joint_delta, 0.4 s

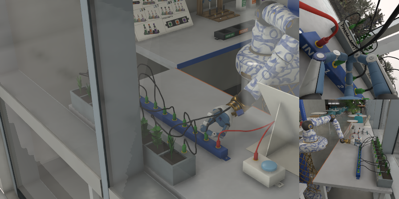R joints -63 78 -35 108 37 -61 89, 634 226 73, 98 12 -14, 17 -85 49, 2, tips 0 -13 133, 1 3 134, -10 6 132. Torso joints 577. Base. Camera 1644 1354 1013, -50 -73 -47, -81 59 -5

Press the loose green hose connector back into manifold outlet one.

R498502503509502493502498t500504498i494495495m504498498 B500500500
